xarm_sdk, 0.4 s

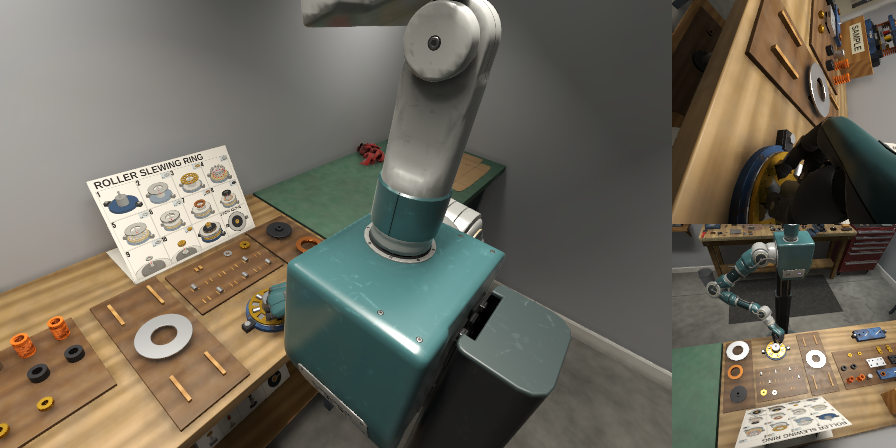R 369 -117 38, 44 -17 -88, 36 93 1, 7, tips 15 31 124, 16 63 124, 7 44 71, -10 41 63, -21 39 58. Base. Camera -78 294 757, 49 -66 -57, -75 -65 11
arm.set_servo_cartesian([368.7, -117.4, 38.2, 179.5, 28.3, 158.6])
arm.set_gripper_position(66)
arm.move_thumb(15.1, 30.9, 123.7)
arm.move_index(15.5, 62.7, 124.1)
arm.move_middle(6.7, 44.2, 70.6)
arm.move_ring(-10.1, 41.1, 63.1)
arm.move_little(-21.2, 39.3, 58.1)
base.move(0.0, 0.0, 0.0)

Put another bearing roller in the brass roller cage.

arm.set_servo_cartesian([366.0, -116.4, 86.2, 179.7, 28.2, 158.6])
arm.set_gripper_position(130)
arm.move_thumb(15.1, 26.9, 124.3)
arm.move_index(14.9, 66.6, 125.4)
arm.move_middle(5.7, 44.2, 73.0)
arm.move_ring(-10.0, 41.1, 65.5)
arm.move_little(-20.8, 39.0, 59.0)
